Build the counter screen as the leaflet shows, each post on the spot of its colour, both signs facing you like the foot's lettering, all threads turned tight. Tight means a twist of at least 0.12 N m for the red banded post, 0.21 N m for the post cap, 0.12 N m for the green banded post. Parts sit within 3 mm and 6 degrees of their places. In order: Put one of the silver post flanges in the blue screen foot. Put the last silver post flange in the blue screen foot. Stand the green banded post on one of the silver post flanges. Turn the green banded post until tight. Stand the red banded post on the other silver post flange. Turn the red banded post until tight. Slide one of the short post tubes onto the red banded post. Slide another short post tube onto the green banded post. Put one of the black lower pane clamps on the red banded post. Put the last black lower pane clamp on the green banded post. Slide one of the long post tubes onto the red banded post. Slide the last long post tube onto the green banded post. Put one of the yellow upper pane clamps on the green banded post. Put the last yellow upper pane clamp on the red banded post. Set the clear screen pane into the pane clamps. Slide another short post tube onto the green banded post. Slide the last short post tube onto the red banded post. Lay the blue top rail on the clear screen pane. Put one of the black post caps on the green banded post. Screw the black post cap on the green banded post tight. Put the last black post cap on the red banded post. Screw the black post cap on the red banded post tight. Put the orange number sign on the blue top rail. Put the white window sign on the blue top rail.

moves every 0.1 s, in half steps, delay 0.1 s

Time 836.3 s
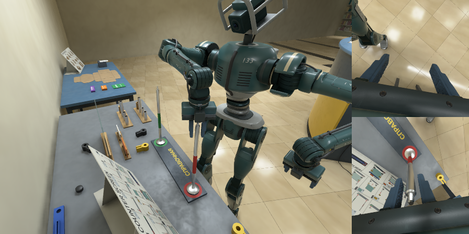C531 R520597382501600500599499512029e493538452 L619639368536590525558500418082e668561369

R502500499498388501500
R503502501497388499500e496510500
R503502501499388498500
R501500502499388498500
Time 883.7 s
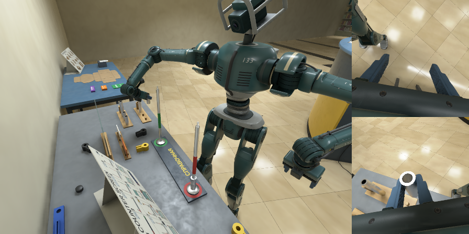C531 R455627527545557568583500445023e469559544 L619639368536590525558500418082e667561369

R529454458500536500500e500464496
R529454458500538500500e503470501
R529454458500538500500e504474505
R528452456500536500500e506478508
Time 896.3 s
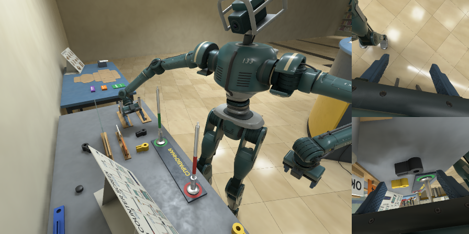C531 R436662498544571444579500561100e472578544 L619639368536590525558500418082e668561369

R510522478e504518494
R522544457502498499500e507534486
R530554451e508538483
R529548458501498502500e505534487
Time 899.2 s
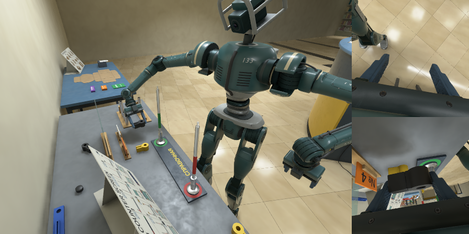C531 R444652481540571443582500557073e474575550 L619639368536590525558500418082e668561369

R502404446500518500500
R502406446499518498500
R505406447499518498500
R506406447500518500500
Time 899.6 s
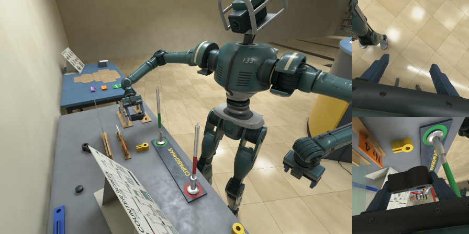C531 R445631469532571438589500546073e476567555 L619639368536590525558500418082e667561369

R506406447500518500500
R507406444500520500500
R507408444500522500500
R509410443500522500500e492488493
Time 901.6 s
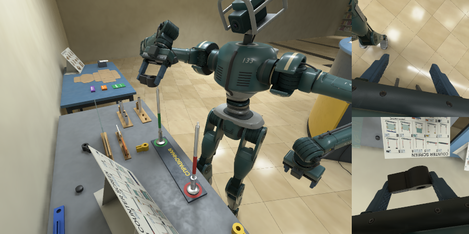C531 R476555408461571442583500444073e463545505 L619639368536590525558500418082e668561369

R574528464500538500500
R577538467500536500500e541466402
R582548472498536501500e553448412
R581556476498534501500e565440416
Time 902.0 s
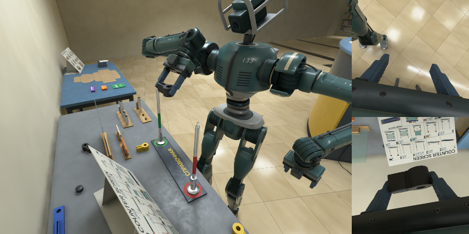C531 R492562401446571454565500424073e470539483 L619639368536590525558500418082e667561369

R579564482500532500500e571448419
R572564485500528500500e573456428
R545542493499518498500e548474456
Re518490487
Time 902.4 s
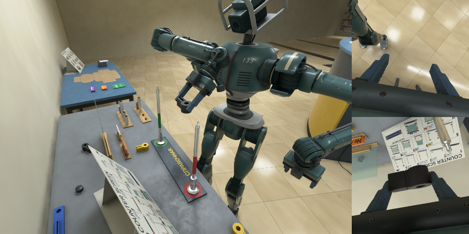C531 R508576397437570467546501411073e484528466 L619639368536590525558500418082e667561369

hold
hold
R502498499500500500500
hold
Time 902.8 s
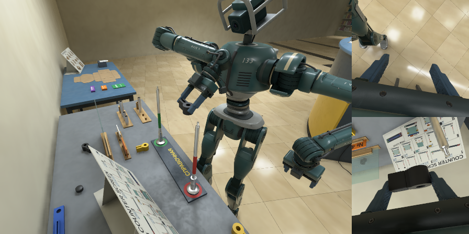C531 R509576397437571468545500411073e486527464 L619639368536590525558500418082e668561369

R509500485
R524502461
R536502444501498502500
R537504441
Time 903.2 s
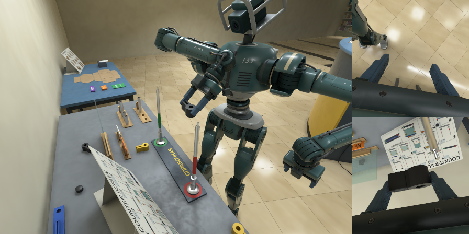C531 R512576392437571468545500411073e489527461 L619639368536590525558500418082e668561369

R527508457
R513512481
R503518497
R500524500
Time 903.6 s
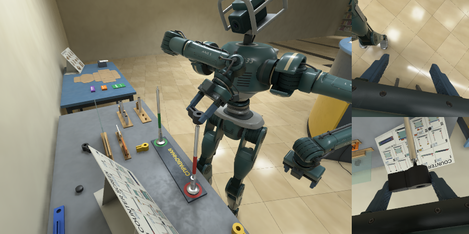C531 R517578384437571468546500411073e496529453 L619639368536590525558500418082e668561369

R500528500
R500528500e500508496
R501522502e501502497
hold
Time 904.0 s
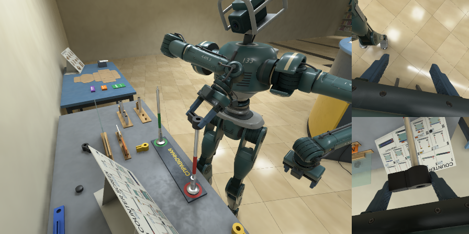C531 R517583385437570468546500411073e496532453 L619639368536590525558500418082e668561369

hold
hold
hold
R499536498
R499572498
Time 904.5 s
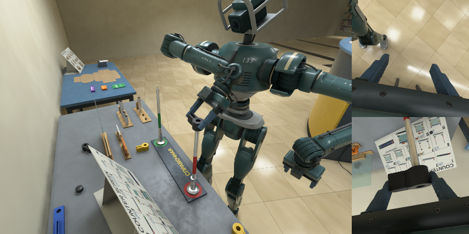C531 R517585385437571468546500411073e496532452 L619639368536590525558500418082e667561369

R501592497
R501590497e505546482
R501590497e508544483
R501590497498500501500e507544486
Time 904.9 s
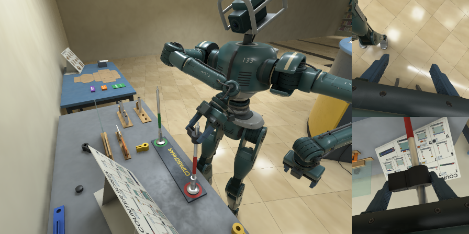C531 R517602385437571468546500411073e496541449 L619639368536590525558500418082e667561369

R502590499
R500590500
R500590500
R500590500501500502500e516552486
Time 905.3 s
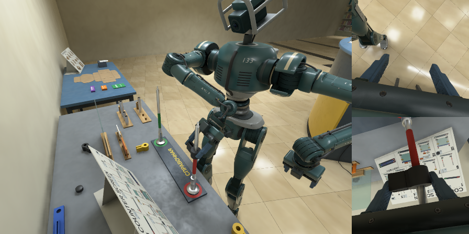C531 R517621385437571467546500411073e498552446 L619639368536590525558500418082e668561369

R500590500e519554489
R500588500e507572501
R501580502e505580506
R499572503e503576512
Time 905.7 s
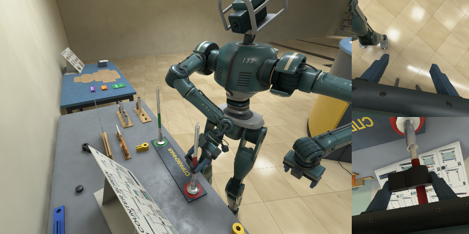C531 R517640385437570468546500411073e501565445 L619639368536590525558500418082e668561369

R501550502e504552509
R501528502
R501512502
hold
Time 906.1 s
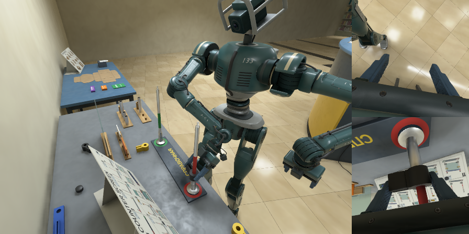C531 R517650384436570467545499411073e501576446 L619639368536590525558500418082e668561369

hold
R501512502504500498527
hold
hold
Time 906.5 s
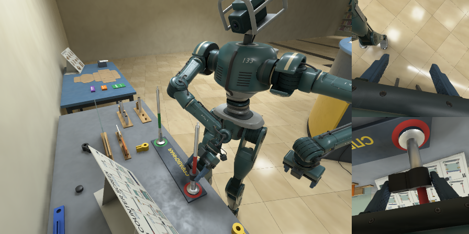C531 R517652385437570467546499411081e501577446 L619639368536590525558500418082e668561369

hold
hold
hold
R508490503
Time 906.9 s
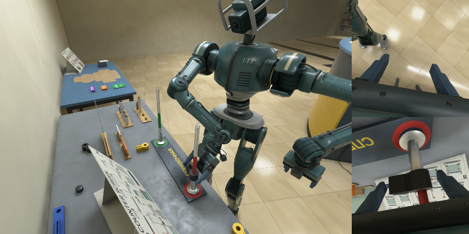C531 R517652385437570468545500411100e502577446 L619639368536590525558500418082e668561369

R523470512
R537456518
R540454521
R547466522506500493500
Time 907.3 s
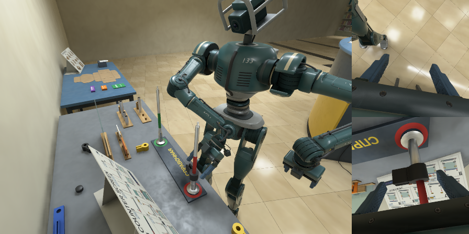C531 R522645388437570467546500411100e502575446 L619639368536590525558500418082e668561369

R559488524511500480500e505492496
R567504527515500471500
R570508528516500468500
R571510527517500466500
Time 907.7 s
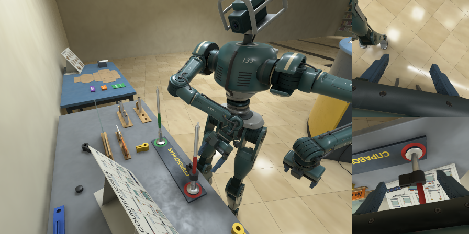C531 R535643393449582474546500411100e502573445 L619639368536590525558500418082e668561369

R571508527517500466500
R570506528518500468500
R572506529516500468500e506520504
R572506529516500467500e508522503
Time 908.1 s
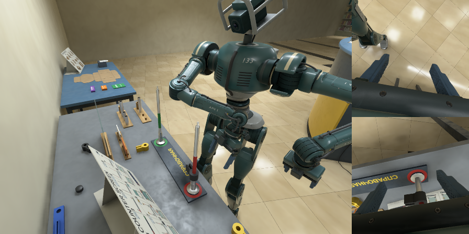C531 R550644399470594485546501411100e503578446 L619639368536590525558500418082e668561369

R572504529516500467500e509528505
R572504529518500468500e510532507
R572504529518500468500e513530505
R572504529516502467500e511528506
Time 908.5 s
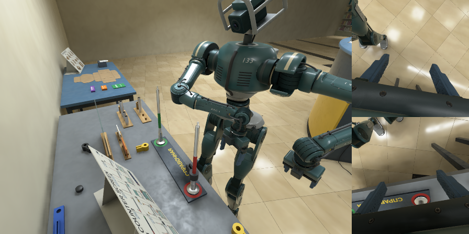C531 R566645405494600498546501411100e505584447 L619639368536590525558500418082e667561369

R572502529516502467500e512532508
R556500521513500475500
R526500510508500488500
hold
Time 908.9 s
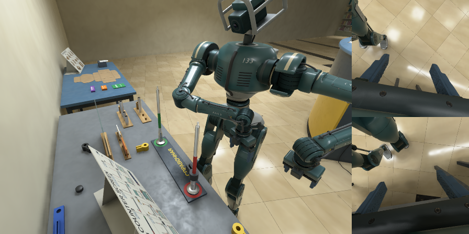C531 R579645410514599508546500411100e507590448 L619639368536590525558500418082e668561369

R500502500
hold
R500504500 L500504500
R500514500e498514501 L500516500e500516500
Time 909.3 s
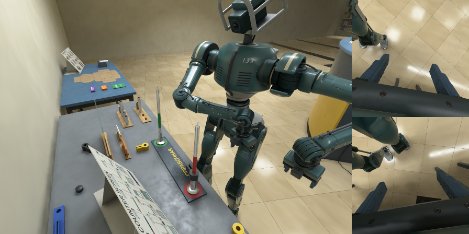C531 R579646410514599508546501411100e508590448 L619639368536590525558500418082e668561369

R498532501e498532501 L500532500e500534500
R498546501e499546503 L500544500e500544500
R500554500e501548502 L500554500e497544499
R500552500e501546502 L500552500e497546499
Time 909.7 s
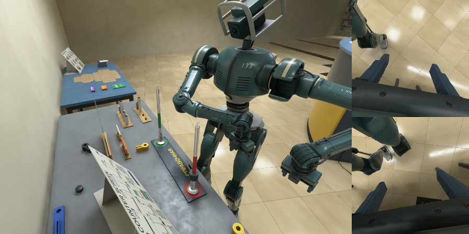C531 R579653411514599508546501411100e508596448 L619647368536590525558500418082e667567369

R500544500e500542500 L500542500e500542500
R500538500e498540501 L501540502e500540500
R500538500e498540501 L500538500e500540500
R499540498e498540501 L500540500e500542500
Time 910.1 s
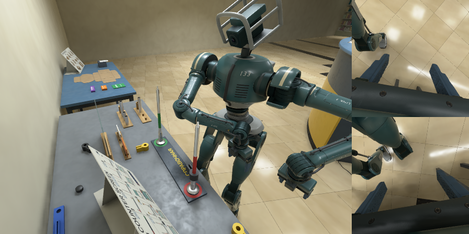C531 R579663411514599508546501411100e508606449 L619657368536590525558500418082e667576368

R500538500e500540500 L500538500e501540502
R500526500e497534499 L500528500e503538503
hold
hold
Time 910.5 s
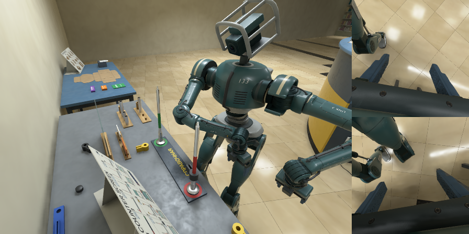C531 R579670411514599508546501411100e508614448 L619664368536590525558500418082e667585369

hold
hold
hold
hold
B499498502
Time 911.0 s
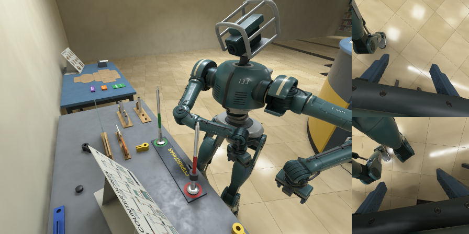C531 R579669410514599508546501411100e508614448 L619663368536590525558500418082e668585369

B497496505
B495493509
B493490512
B491486516
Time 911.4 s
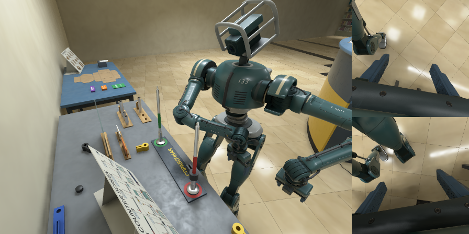C531 R579669412514599508547501412100e508614449 L620663370535590525559500419082e669585372

B489484519
B487481522
B485479525
B484476528
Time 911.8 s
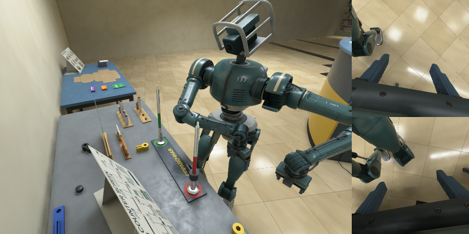C531 R582669420514599509552501414100e508614453 L625663380534590527563500422082e673585384

B483474531
B481472534
B479470537
B478467539
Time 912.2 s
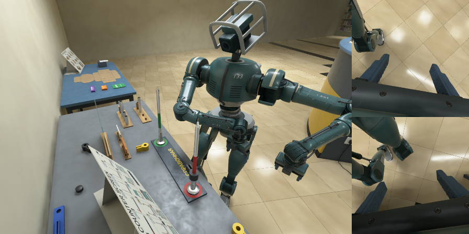C531 R584669432513599510559501420100e508614458 L631663397531590530570500428082e679585405

B477465541
B477464543
B476463544
B475461546
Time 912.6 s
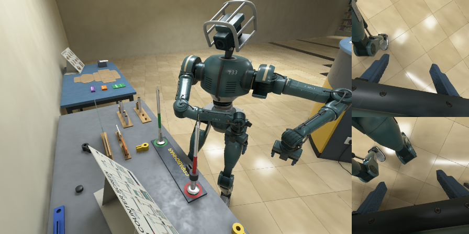C531 R586669449511599512569501427100e508614466 L637663420527590534578500437082e683585434

B474460547
B473459548
B473459548
B473458549
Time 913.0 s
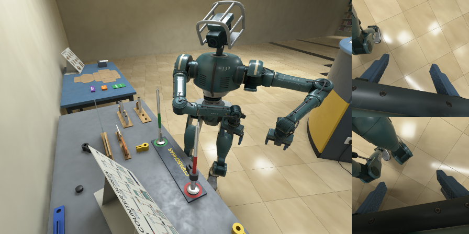C531 R586669469510599513578501438100e506614474 L640663447522590537586500449082e684585467

B473458549
B473458550
B473459549
B474459548
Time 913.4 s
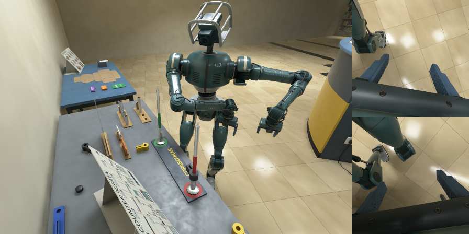C531 R582669489508599514586501450100e502614483 L639663475517590540593500462082e680585502

B474460547
B474461547
B475462545
B476463544
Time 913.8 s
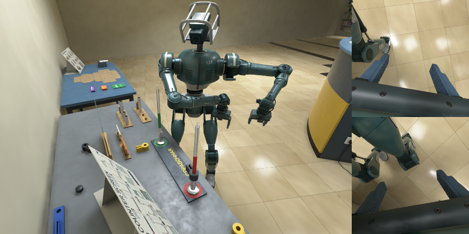C531 R576669508505599515593501463100e498614491 L635663503511590542597500476082e671585535

B477465542
B478467540
B479468537
B480470535
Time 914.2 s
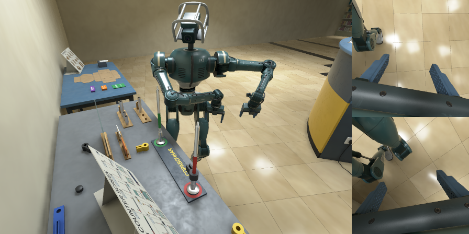C531 R569669525503599516597501475100e493614497 L627663526505590543599500488082e659585563

B482473533
B483475530
B485477527
B486480524
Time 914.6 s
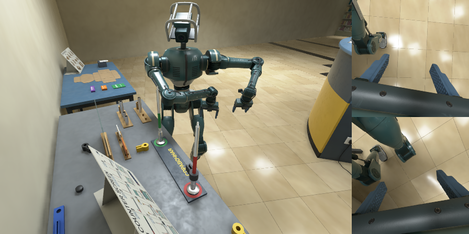C531 R561669536502599516599501484100e489614502 L620663544501590543600500498082e648585583

B488483521
B490486517
B492488514
B494491511
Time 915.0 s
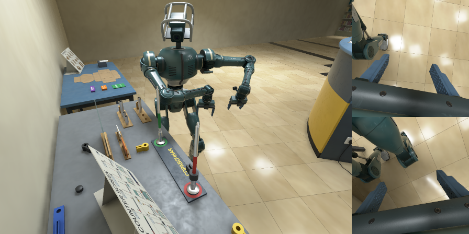C531 R556669544501599516600501491100e486614504 L614663555498590543600500504082e639585596

B496494507
B498497504
hold
hold
